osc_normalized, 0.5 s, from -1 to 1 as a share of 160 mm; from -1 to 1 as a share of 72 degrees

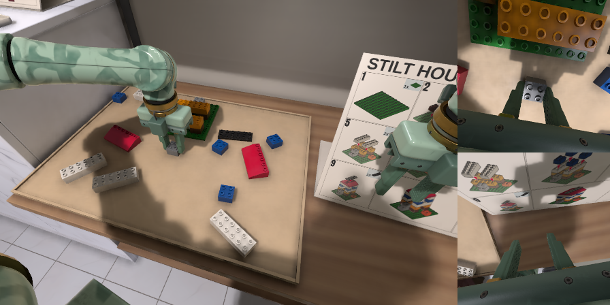R 497 -126 131, 0 0 -100, 23 -97 0, 43. L 480 340 28, 0 -1 -100, 18 -98 1, 31. Base. Head 27 48. Camera 195 36 441, 60 30 -74, 45 -89 0

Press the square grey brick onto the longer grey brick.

[0.000, 0.000, 0.000, 0.000, 0.000, 0.000, 0.21, 0.057, 0.015, 0.131, 0.002, -0.005, 0.004, 1.00, 0.000, 0.000, 0.000, 0.000, 0.000]
